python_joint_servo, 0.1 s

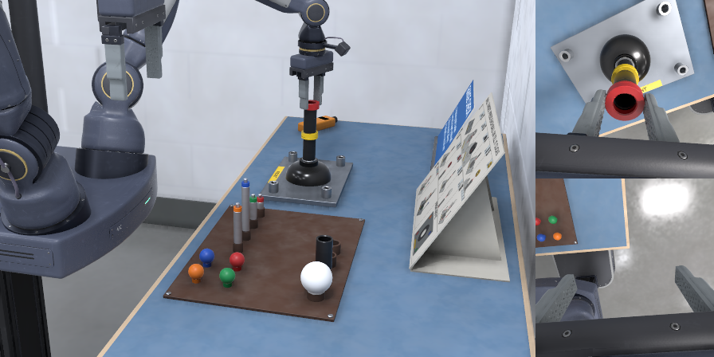R joints -6 2 -11 70 -20 105 -11, 366 -375 1229, 0 0 -100, 0 -100 0, 110. L joints 23 23 -3 83 -19 66 -48, 452 452 974, 0 0 -100, -48 -88 0, 41. Torso joints 501. Base. Camera 774 -1291 1482, -22 90 -37, 97 24 1
right.servo_j([-0.100, 0.027, -0.192, 1.224, -0.357, 1.841, -0.197])
right.gripper.move(0.110)
left.servo_j([0.407, 0.402, -0.046, 1.455, -0.328, 1.146, -0.838])
left.gripper.move(0.041)
torso.move(0.501)
base.move(0.000, 0.000, 0.000)

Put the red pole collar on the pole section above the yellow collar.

left.servo_j([0.410, 0.411, -0.048, 1.462, -0.329, 1.129, -0.837])
left.gripper.move(0.063)
